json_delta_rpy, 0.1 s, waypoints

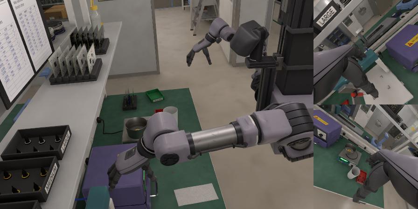R 349 -413 482, 0 0 -100, 100 0 0, 96, tips 15 -12 123, 26 105 124, 5 106 125, -16 106 122, -40 102 103. L 593 425 482, 0 0 -100, -100 0 0, 96, tips 15 12 123, 26 -105 124, 5 -106 125, -16 -106 122, -40 -102 103. Base. Camera 427 962 1083, 11 -84 -53, -99 -8 -9

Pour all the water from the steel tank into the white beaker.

{"right": {"position": {"x": 9.9, "y": 0.9, "z": -5.1}}, "left": {"position": {"x": -0.1, "y": 0.0, "z": -0.1}}, "base": {"forward": -0.4, "left": 0.2, "turn_left": 0.0}}
